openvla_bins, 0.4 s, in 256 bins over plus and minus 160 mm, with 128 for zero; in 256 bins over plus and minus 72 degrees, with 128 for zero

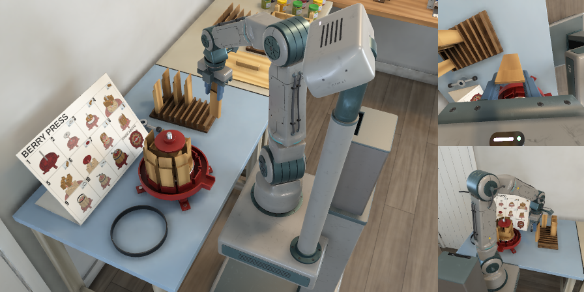R -17 -179 1424, -3 65 76, 78 49 -39, 39. Base. Camera 1146, 0 -68 -73

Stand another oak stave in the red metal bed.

130 175 74 128 81 80 68 128 128 128
